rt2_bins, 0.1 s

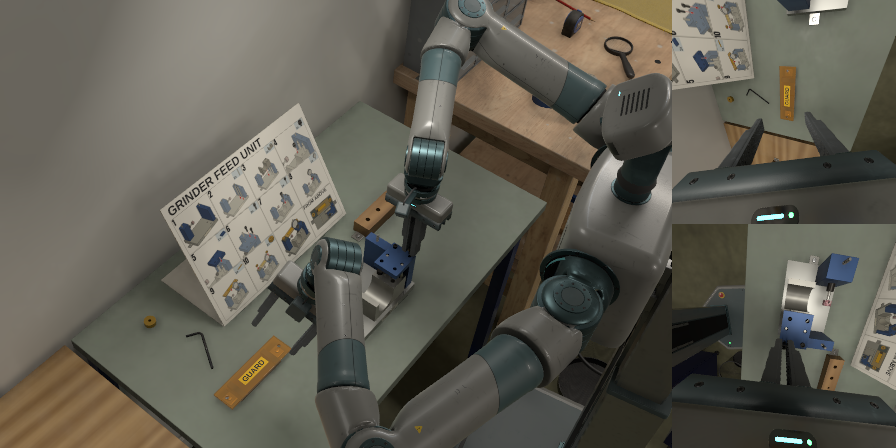R 411 62 145, 0 0 -100, 99 -17 0, 9. L 527 410 188, 37 14 -92, -93 1 -37, 77. Camera 72 1131 1487, 28 -59 -76, -88 -48 4

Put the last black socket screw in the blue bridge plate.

0 128 128 126 128 128 128 255 128 128 128 128 128 128 103
